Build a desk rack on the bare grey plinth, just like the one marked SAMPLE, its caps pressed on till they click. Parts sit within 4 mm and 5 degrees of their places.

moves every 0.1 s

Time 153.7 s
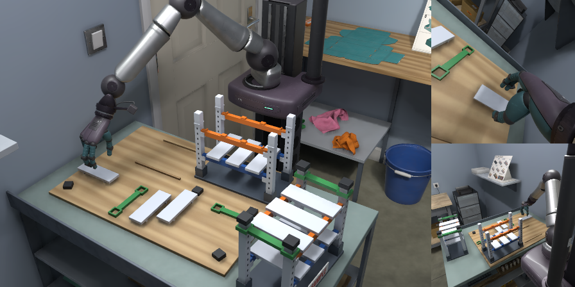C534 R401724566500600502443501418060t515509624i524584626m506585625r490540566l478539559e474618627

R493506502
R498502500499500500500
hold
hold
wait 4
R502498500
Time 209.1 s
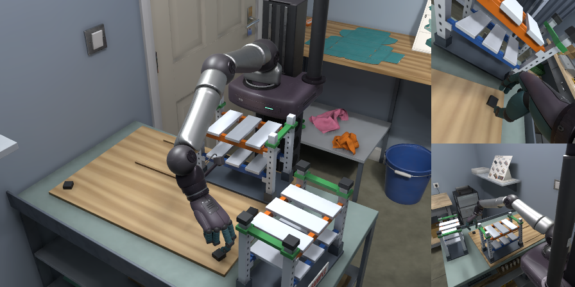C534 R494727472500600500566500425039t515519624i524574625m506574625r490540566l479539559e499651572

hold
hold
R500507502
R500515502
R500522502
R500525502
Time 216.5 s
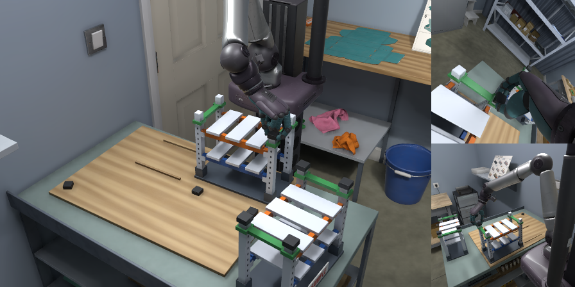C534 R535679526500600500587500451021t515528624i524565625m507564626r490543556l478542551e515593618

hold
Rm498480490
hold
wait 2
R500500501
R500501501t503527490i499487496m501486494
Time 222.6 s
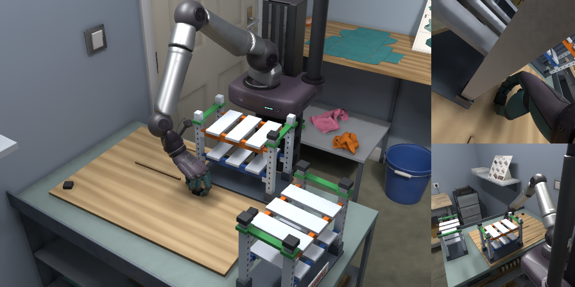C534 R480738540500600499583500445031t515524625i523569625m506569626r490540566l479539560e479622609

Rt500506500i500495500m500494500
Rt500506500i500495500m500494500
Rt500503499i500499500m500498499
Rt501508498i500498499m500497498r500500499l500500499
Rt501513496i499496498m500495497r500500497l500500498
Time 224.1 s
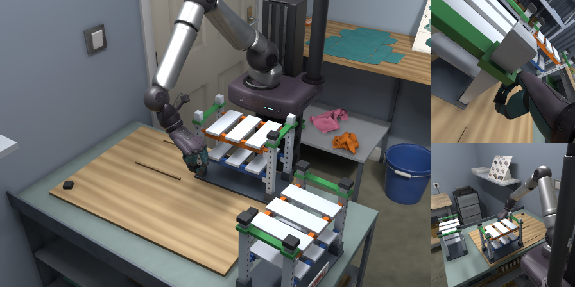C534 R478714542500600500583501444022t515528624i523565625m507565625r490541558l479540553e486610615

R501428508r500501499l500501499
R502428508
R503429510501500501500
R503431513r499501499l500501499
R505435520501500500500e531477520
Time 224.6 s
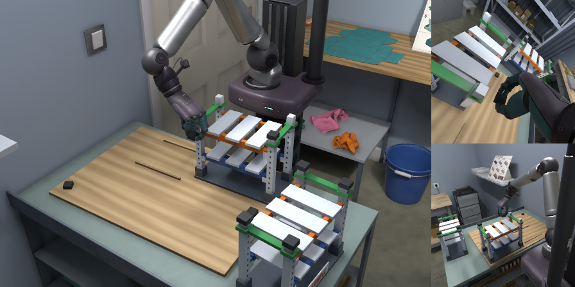C534 R479687546498600502583502444022t515528624i523565625m507565625r490542557l478542551e498599624

R506441527501500498500e530478522
R508458535500499498500e529480523
R509475538499499498500
R509490534
R508498526498499499500
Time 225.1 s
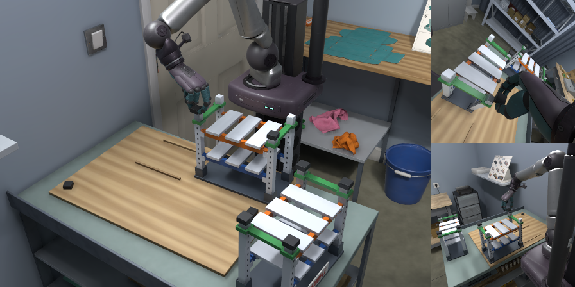C534 R482674558500600501583501444022t515528624i523565625m507565625r490542556l478542551e509592633

R506501516
R503501509
hold
hold
hold
R501504502
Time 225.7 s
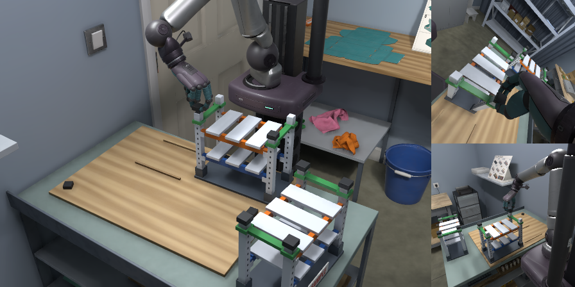C534 R483674561500600500583500445022t515528624i523565625m507565625r490542556l478542551e511590635

R501508502500499500500
R501510502
R501510501
R501507501
R501505501
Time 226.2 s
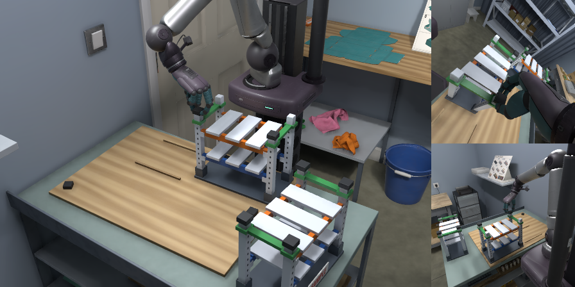C534 R483677561500600500584500446022t515528624i523565625m507565625r490542556l478542551e510591634

hold
hold
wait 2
R500503501t502523493i499489497m499488495l501500501
R500507501t503534486i498483494m499482492
R500510501t504537484i498481494m499481491r500501500
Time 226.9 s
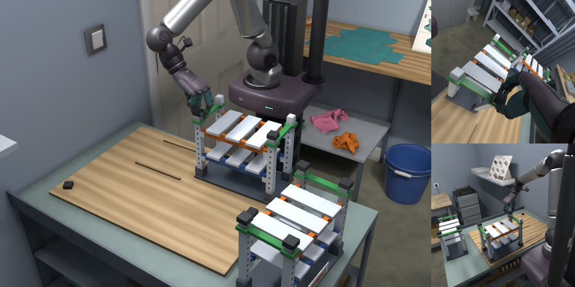C534 R483679561500600500584500446021t515528624i523565625m506564625r490542556l478542552e509591634

R501510502l500500499
R501509502
hold
R500505501t505537483
R500501501
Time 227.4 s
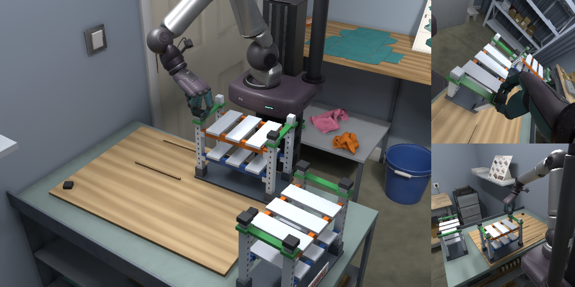C534 R483679561500600499584499445021t515528624i524564625m507564625r490543556l478542551e509591634

R500498501
R500495501
hold
R500495501
hold
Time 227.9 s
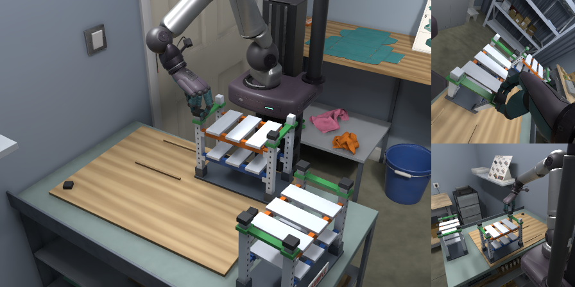C534 R483679561500600500584500446021t515529624i524565625m507564625r490543556l478542551e509591634

hold
hold
hold
R501500502t503534486i497484494m498483493r500500499
R501502502t502524492i498489496m499488495
Rt501508498i499496499m500496499r500501500
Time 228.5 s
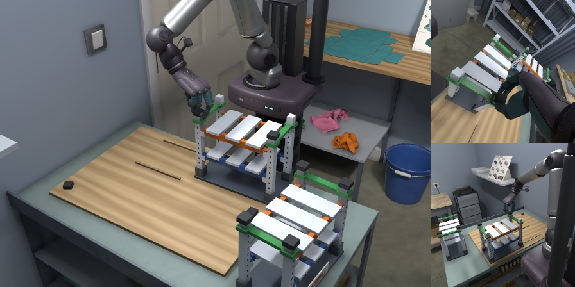C534 R483679561500600500584500446022t515528624i524565625m506565625r490543556l478542551e509591634

R500501501t500499500i501501500m501501500r500500501
Rt500497500i501503500m500503500
Rt500496500i500505500m500505500
Rt500492500i500509500m500510500r500498504l500498504
Rt500493500i499506500m500507500r500499504l500499503
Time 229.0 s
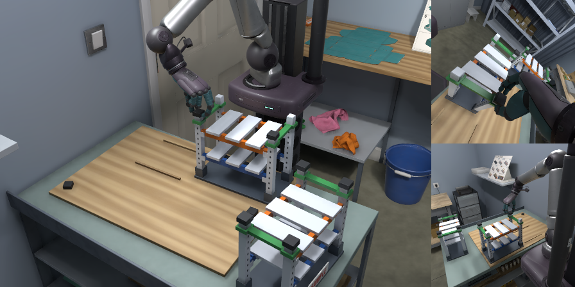C534 R483679561500600500584500446036t515521625i524572625m507573626r490542559l478541553e509591634

Rt500496500m499503500r500499503l501498506
Rt500500499r500498504l501500503
Rt500501500r500498504l500500503
R501498501l500500502
R501491501r500500502
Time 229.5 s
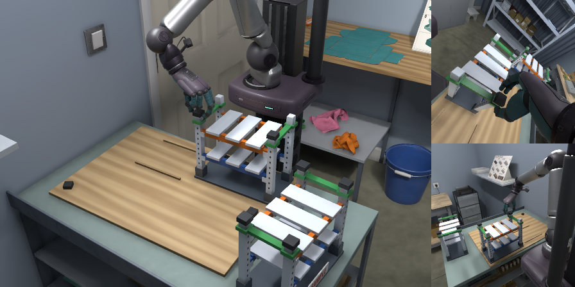C534 R483679561500600500584500446039t515520624i524574625m506573626r490539564l478540558e509591634

R501483500500499500500m500501500r500500502
R502477495499496499500l501500501
R504477488498492499500r500501501
R506485479497486498500
R509496472496481498500l500499501
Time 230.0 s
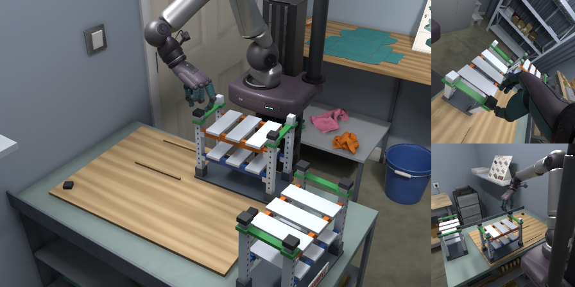C534 R484672557502600498589498454039t515520624i524574625m506574626r490540566l479540559e509591633

R511506467496477498500
R513513465496476498500
R515519465496475499500
R516523466496475499500
R516526467497474500500
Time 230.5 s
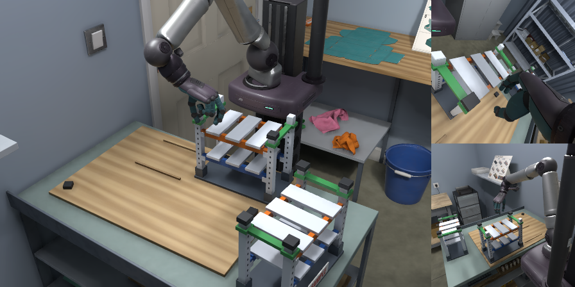C534 R489677544505600494598494481039t515520624i524574625m506574626r490540566l479539560e498599622

R516528468497474501500
R516531469498474502500
R517533470498475503500
R518534471499475503500
R518535472499475503500
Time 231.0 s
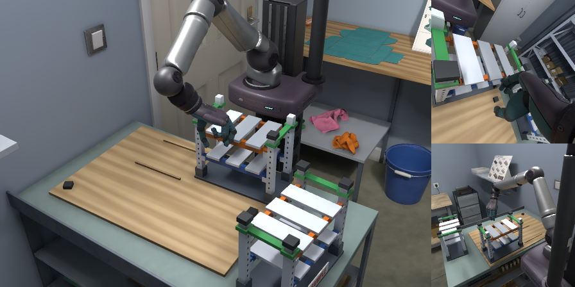C534 R496690531505600494598497519039t515520624i524574625m506574626r490540566l479539560e492610606

R519536474500474503500
R520537476500474504500
R521538478501474504500
R523539479501475504500
R525540481501475503500
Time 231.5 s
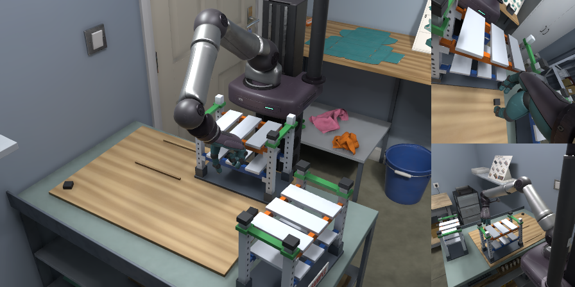C534 R503703522502600495588500548039t515520624i524574625m506574626r490540566l479539560e494623590

R527540482501475503500
R530540484502475502500
R532540485502475502500
R531538488502477502500
R528534490502480502500
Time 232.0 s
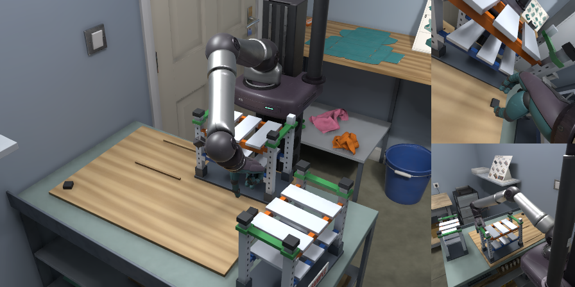C534 R515720515500600499565501576039t515520624i524574625m506574626r490540566l479539560e502637576

R522525493502485501500
R516517496501489501500
R509510498
R505505500
hold
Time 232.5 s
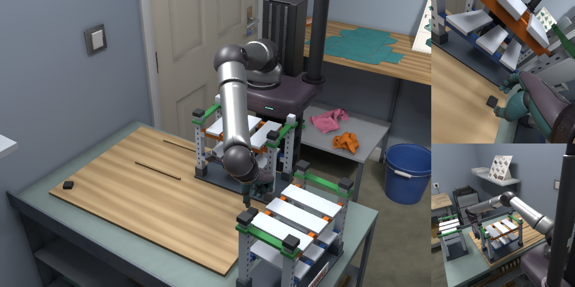C534 R520726513499600500556500583039t515520624i524574625m506574626r490540566l479539560e508643570

R500500501500499500500
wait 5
R500499502
hold
hold
hold
R499507502
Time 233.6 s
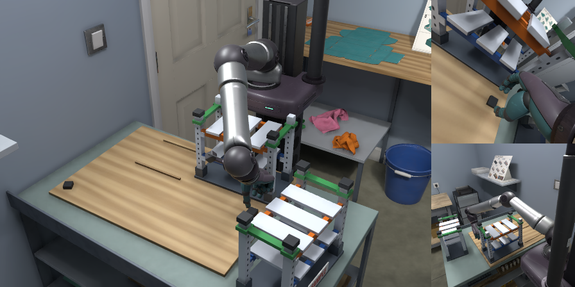C534 R520727513499600500555500584039t515520624i524574625m506574626r490540566l479539560e508643570

R499515502
R499523502
R499526502
R500524502
R500521502
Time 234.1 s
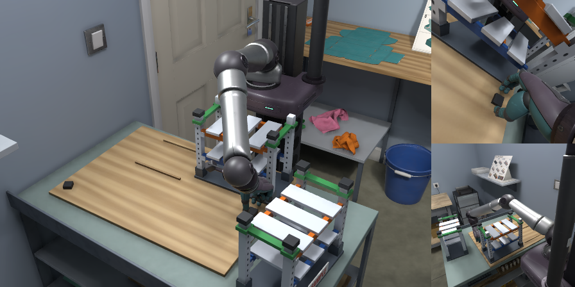C534 R520734514499600500555500584039t515520624i524574625m506574626r490540566l479539560e508648569

hold
R500507501
hold
Rt500505500i500495500m500494500
hold
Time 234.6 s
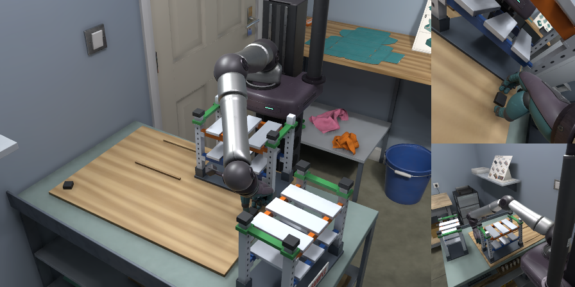C534 R520738514499600500555500584035t515522625i524572625m506572626r490540566l479539560e508650568

Rt500505500i500495500
Rt500505500i500495500m500494500
Rt500504500i500495500m500494500
Rt500504500i500495500m500494500
Rt500499500i500500499m500493499
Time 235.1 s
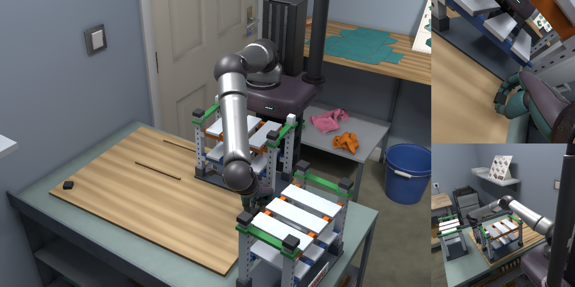C534 R520738514500600500555500584025t515526625i524566626m506567626r490540566l479539560e508650568

Ri500501500m500496499
Rt501507498i500497499
Rt501513497i499494499m500496498r500500497l501501498
R500498501t501517496i499492498m500494497
R500491501t501515496r500500497l501500497
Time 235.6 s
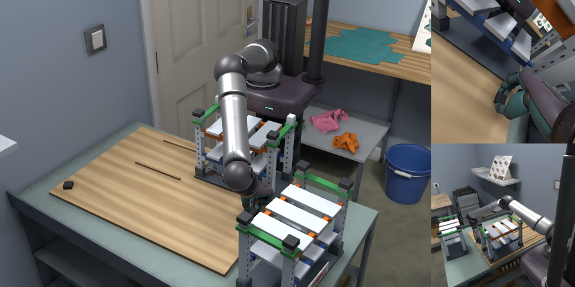C534 R520738514499600500555500584023t515528624i524565625m506565625r490540563l479540558e508650568

R499481501r500500497l501500497
R498467500499500501500t501513497r500500497
R496456499498501502500r500500497l500500498
R493444497497501505500r500500497l500500498
R490436495495502507500
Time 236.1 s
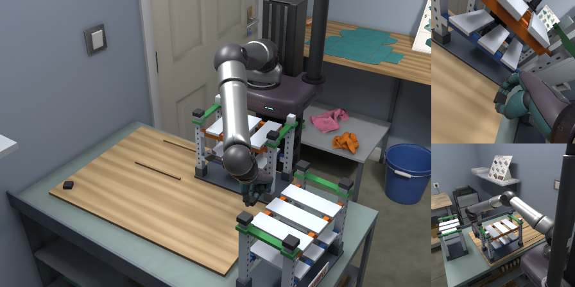C534 R519724512497600498555504583023t515528624i524565625m507565625r490540559l479540554e508643571

R488431495494503508500r500501497l500501498
R488428496493503507500
R489427501493504504500
R492427506493503502500r499501499l500501499
R497428514493503500500
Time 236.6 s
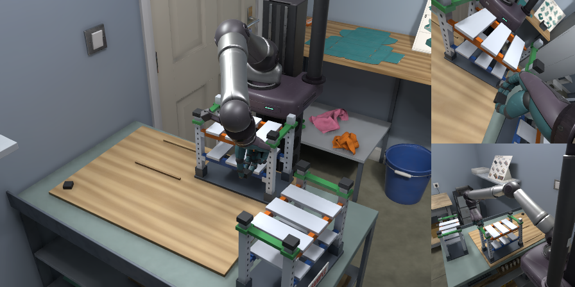C534 R515699511490599490558514580023t515528624i524565625m507565625r490541557l479541552e509627578

R503430522494502499500
R512435531496501497500r500501499l500501499
R521443538498499497500
R531454545500498496500
R538465549502497497500e515461540
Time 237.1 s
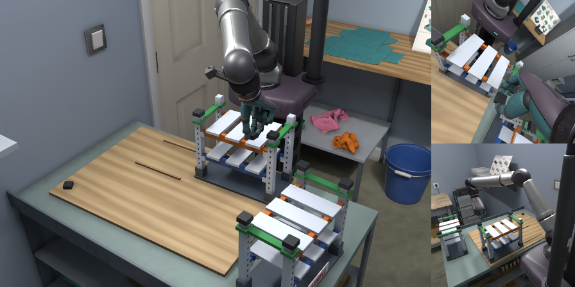C534 R521674523493599485559517579023t515528624i524565625m507565625r490542556l478542551e510610593

R545477551504496497500
R549487551506496497500
R552497550508496497500
R552504548509497496500
R549509542508498496500
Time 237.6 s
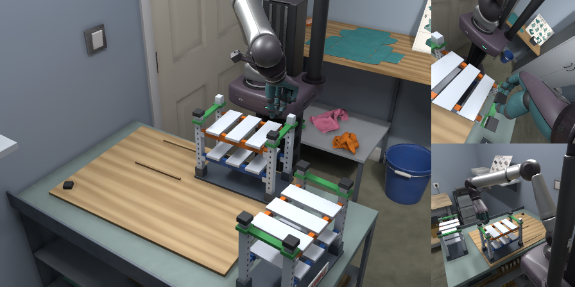C534 R540670542497600493555508583023t515528624i524565625m507565625r490542556l478542551e516599605

R542511536508499497500
R532509527506500497500
R523507519
R513504512503500498500
R507502507
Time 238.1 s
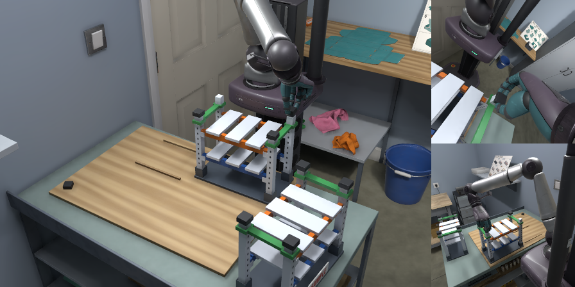C534 R551674551500600500555500583023t515528624i524565625m507565625r490542556l478542551e519597608

R503501504
hold
hold
hold
R500503502500501500500
R501507502500502500500
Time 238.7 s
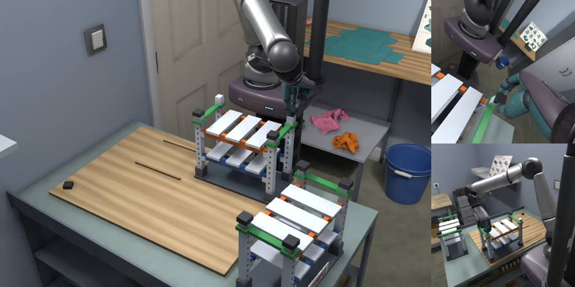C534 R551674551500600500555499583023t515528624i524565625m507565625r490542556l478542551e519597608

R501510502m499495498r500501500
R500510502
R500508502499501500500
hold
hold
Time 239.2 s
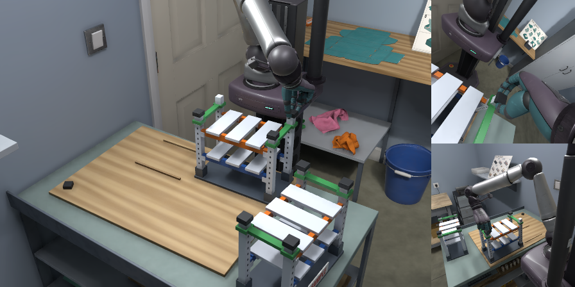C534 R552677552500600500557500582022t515528624i524565625m506566625r490543556l478542551e518597607

hold
hold
R499499502
R500495502
R500492502
R500491502
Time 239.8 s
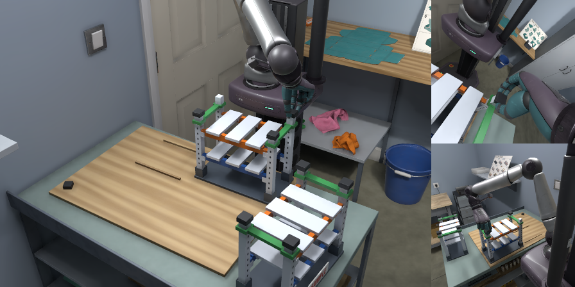C534 R552677552500600500557500582023t515528624i524565625m506566625r490543556l478542551e519597608

R500492502
R500494503
hold
R500498502
hold
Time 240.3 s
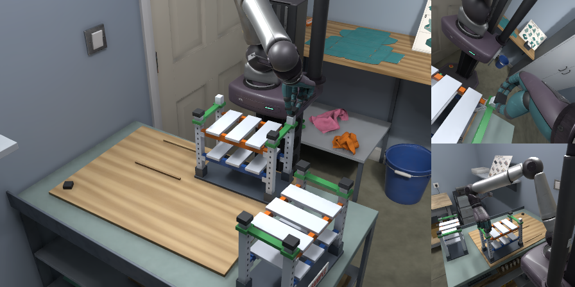C534 R552674552500600500557500582023t515528624i524565625m506566625r490543556l478542551e519596608

hold
R499503501501501500500
R499507501
R499510500
R499510501
R500507501
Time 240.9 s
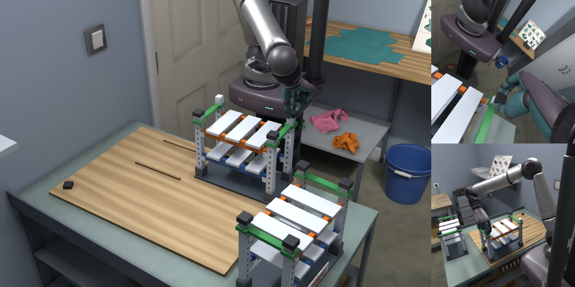C534 R552677552500600501558499582023t515528624i524565625m506566625r490543556l478542551e518597607

R500505502
hold
hold
hold
R499499502
R499495502
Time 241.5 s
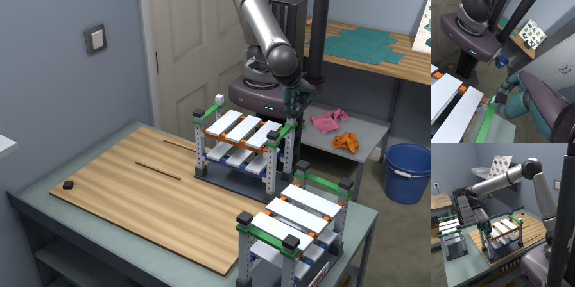C534 R552677552500600500557499582022t514528624i524565625m506566625r490543556l478542551e518597607

R500492502
R500490502i499492498m500495499
R500491502
R500493502
hold
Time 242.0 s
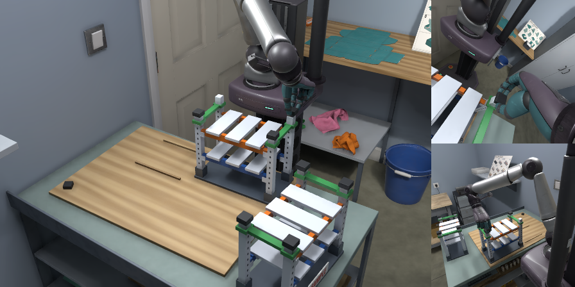C534 R552674552500600501558499582023t515528624i524565625m506566626r490543556l478542551e519597608

hold
hold
hold
R499503501500501499500
R499507501500502499500
R498510501
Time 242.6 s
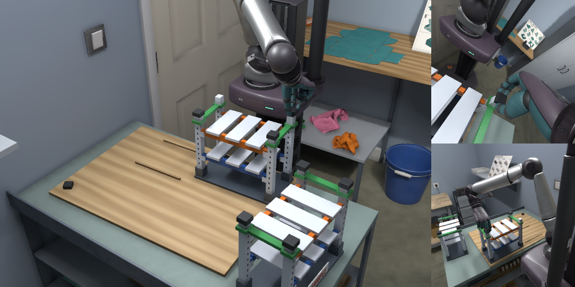C534 R552675552501600501558499581023t515528624i524565625m506566626r490543556l478542551e518597608

R499510501
R499508501
hold
hold
hold
R500500502
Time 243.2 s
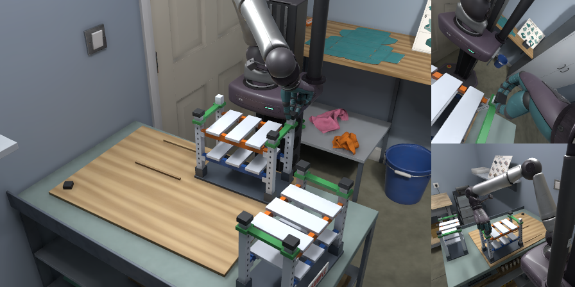C534 R551678551501600501559499581023t515528624i524565625m506566626r490543556l478542551e518598607

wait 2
R500503501t503523493i498487496m500490497r500500501l501499501
R500507501t505534486i497481494m500484494
R500510501t505537484i497480493m499483493
R500511502t505538483i497479492m499483493r500500499
Rm499483493l500501499
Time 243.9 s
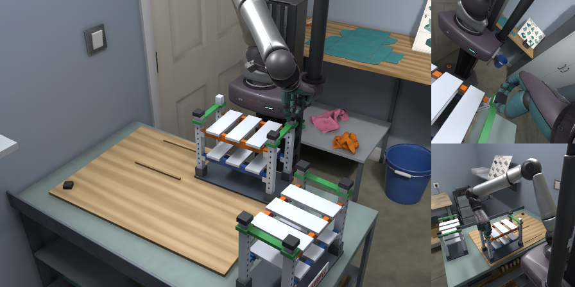C534 R551679552501600501559498581021t514529624i523564625m506565626r490543557l479541552e517598606

hold
R500504501i498481493m499481491
R500500501
R500497501
R499495501
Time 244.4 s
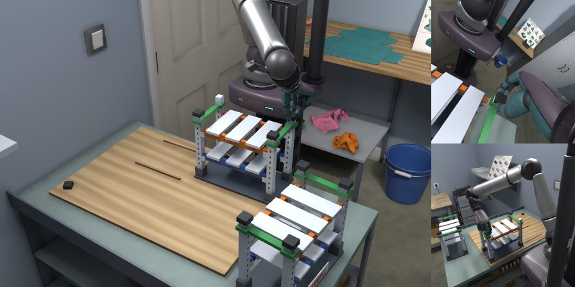C534 R551679552501600501559498581021t515528624i524564625m507565625r490543556l478542551e517598606

R499495501
hold
hold
hold
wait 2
R500500502t504532487i497484495m499485493
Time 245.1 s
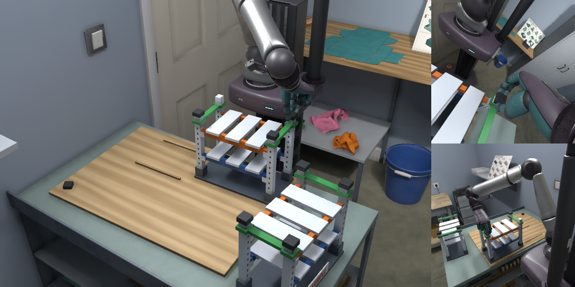C534 R551678551501600501559498581021t515528624i524564625m507565625r490543556l478542551e517598607

R500501502t503522493i498489497m499489496
R500502502t501508498i499496499m500496499
Rt500499500i500501500m500501500
Rt500497500i500503500m500503500
Rt500496500i500505500m500505500
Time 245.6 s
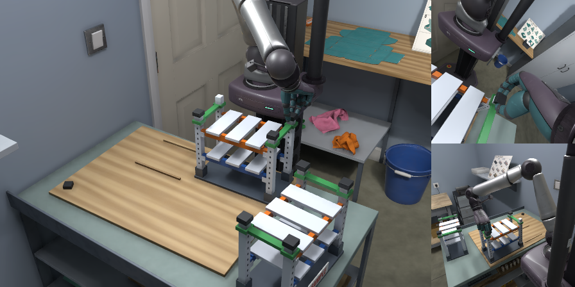C534 R551679552501600501559499581026t515526625i524566626m507566626r490543556l478542551e517598607

Rt500491499i500510499m500510499r500500503l501498502
Rt500494500i500507500m500506500r500499504l500499503
Rt500497500i500504500r500498507l501498506
R500498501r500499504l500499503
R499490501r499501504
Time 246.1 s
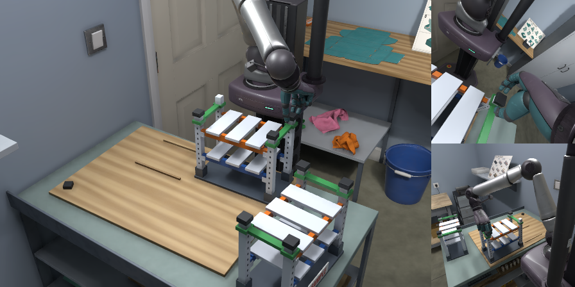C534 R551679551501600501559499581040t515519625i524574625m507574626r490541562l479540556e517598607

R496482501r500500502l500500502
R486474501497499504500r500500502
R472472500494499508500
R456477498490498513500r500499501l500500502
R443485497487497517500r500499501
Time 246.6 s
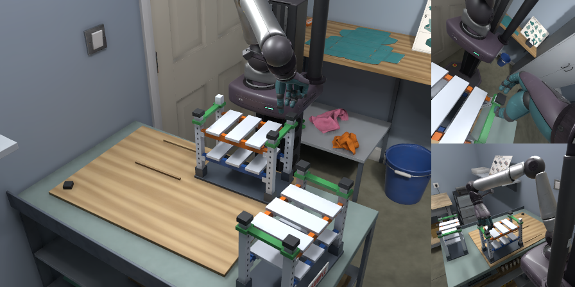C534 R545671551495600496558506581040t515519625i524574625m507574626r490541565l478540558e519595611

R435492497485496519500
R430496497484496521500r500500501l501499501
R428497497485496521500r500500501
R427499497486495521500
R426500497488495521500
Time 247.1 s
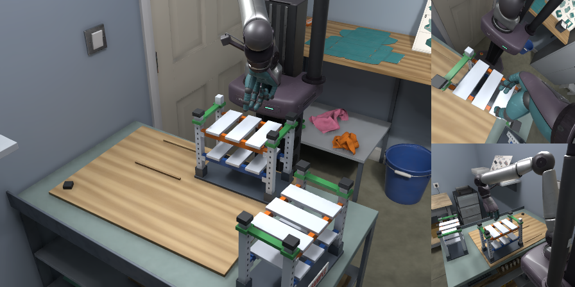C534 R521669548473594477550533580039t515519625i524574625m507574626r490540566l479539560e521591621

R426502497489495521500
R426503498490495521500
R426504498490494521500
R426505499492494521500
R426506500493493520500
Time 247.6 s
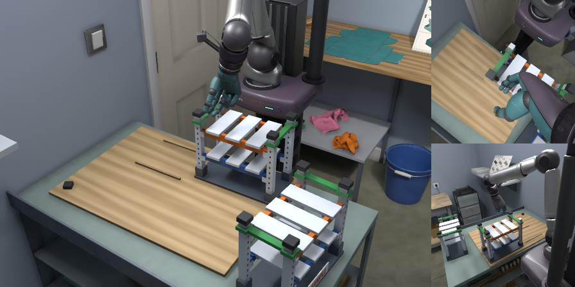C534 R488670545450577461530558576039t515519625i524574625m507574626r490540566l479539560e521590625

R426508501494493520500
R426510502495492520500
R425511504496492520500
R426512505498491519500
R425513506499490519500
